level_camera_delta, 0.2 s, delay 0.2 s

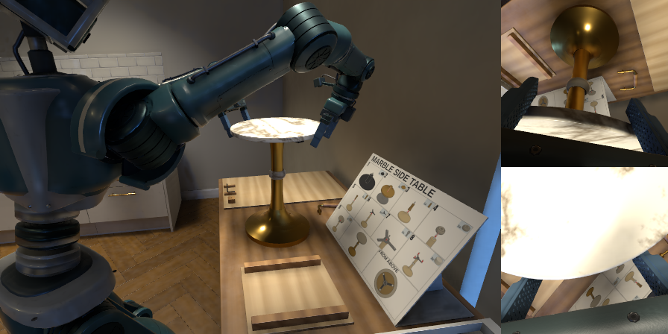R 199 208 781, -34 92 21, 53 0 85, 102. L -41 212 935, 35 91 -22, 56 -1 83, 100. Base. Camera 559, -1 35 94, 100 4 0

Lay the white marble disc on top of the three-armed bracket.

R502497498500499502498 L493497502499498499499 B500500500
